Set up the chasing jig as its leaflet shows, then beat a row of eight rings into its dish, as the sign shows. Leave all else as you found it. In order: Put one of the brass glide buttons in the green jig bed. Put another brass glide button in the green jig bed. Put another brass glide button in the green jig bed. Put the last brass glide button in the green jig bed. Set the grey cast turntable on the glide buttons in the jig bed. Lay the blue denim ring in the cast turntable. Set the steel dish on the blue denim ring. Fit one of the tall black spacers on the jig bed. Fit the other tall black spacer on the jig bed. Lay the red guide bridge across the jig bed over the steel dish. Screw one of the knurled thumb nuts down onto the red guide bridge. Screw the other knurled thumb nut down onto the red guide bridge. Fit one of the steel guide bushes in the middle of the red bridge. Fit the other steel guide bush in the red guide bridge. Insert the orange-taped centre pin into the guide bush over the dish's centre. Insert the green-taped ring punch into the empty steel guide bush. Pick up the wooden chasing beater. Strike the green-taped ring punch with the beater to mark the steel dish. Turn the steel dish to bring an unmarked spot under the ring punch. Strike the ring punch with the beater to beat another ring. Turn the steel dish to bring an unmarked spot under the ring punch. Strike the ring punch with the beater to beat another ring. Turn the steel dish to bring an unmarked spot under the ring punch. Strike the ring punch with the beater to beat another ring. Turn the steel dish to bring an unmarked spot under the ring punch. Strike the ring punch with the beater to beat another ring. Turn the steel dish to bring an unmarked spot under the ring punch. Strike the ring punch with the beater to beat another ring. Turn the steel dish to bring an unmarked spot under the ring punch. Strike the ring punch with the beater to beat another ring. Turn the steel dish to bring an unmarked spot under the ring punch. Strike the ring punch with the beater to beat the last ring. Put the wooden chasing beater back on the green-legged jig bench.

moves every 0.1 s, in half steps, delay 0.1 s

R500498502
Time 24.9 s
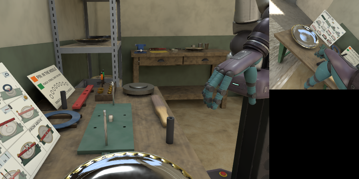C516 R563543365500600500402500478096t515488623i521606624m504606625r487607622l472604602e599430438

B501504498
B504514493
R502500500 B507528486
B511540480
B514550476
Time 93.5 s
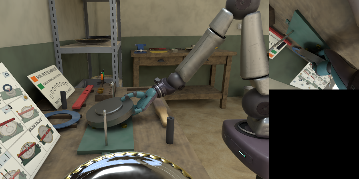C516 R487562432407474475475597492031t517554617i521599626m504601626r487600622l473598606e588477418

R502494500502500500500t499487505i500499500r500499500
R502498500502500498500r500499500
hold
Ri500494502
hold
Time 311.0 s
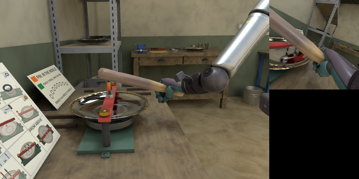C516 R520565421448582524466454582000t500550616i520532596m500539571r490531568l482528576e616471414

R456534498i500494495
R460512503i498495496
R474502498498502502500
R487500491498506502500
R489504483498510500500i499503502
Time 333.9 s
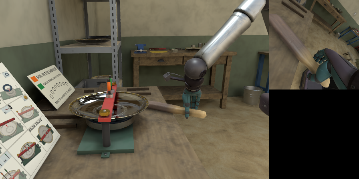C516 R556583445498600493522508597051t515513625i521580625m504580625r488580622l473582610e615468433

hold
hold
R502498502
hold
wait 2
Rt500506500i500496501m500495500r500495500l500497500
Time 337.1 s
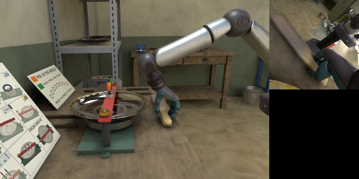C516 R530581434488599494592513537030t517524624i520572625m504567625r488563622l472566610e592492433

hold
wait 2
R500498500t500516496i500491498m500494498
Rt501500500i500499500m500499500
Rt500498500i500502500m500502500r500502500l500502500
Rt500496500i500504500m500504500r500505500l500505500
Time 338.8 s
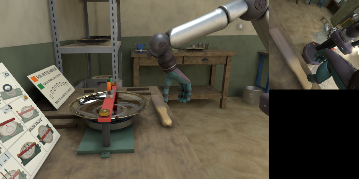C516 R541562434487599493587514547056t515511624i521582625m504582625r488583622l472585610e606475433

R538474503
R518488500500494498500
hold
hold
hold
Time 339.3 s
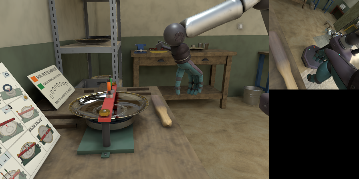C516 R550556434488599492582514555056t515511624i521582625m504582625r488583622l472585610e615468434

hold
hold
hold
hold
hold
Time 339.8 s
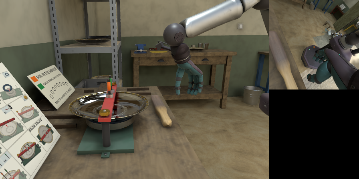C516 R550556434489599492582514555056t515511624i521582625m504582625r488583622l472585610e615468434

hold
hold
hold
hold
hold
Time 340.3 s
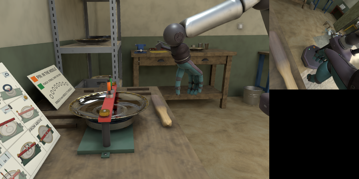C516 R550556434489599492582514555056t515511624i521582625m504582625r488583622l472585610e615468434

done
